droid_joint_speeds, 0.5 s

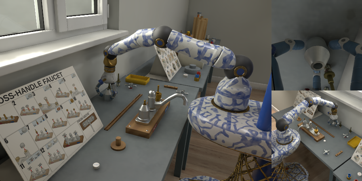R joints -8 68 -28 56 30 59 13, 691 -40 25, 6 0 -100, 86 -50 5, 55, tips 0 -36 137, 31 18 137, -31 18 137. Torso joints 478. Base. Camera 127 1008 556, 33 -86 -38, -93 -37 5

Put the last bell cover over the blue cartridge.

[0.00, 0.00, 0.00, 0.00, 0.00, 0.00, 0.00, 0.68, 0.000, 0.010, -0.007, -0.008, -0.004, -0.008, 0.007, -0.006, -0.008, 0.000, 0.000, 0.000, 0.000]
